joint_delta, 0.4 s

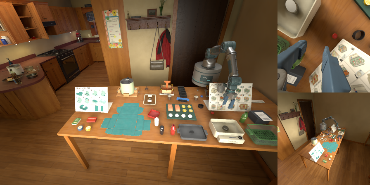R joints -11 61 68 -1 51 -113, 710 135 951, 0 -1 -100, -82 -57 1, 50. Torso joints 318. Base. Camera 1851 -239 1730, -76 -36 -55, -38 92 -7

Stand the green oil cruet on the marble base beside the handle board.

R415560379499559294504 B500500500
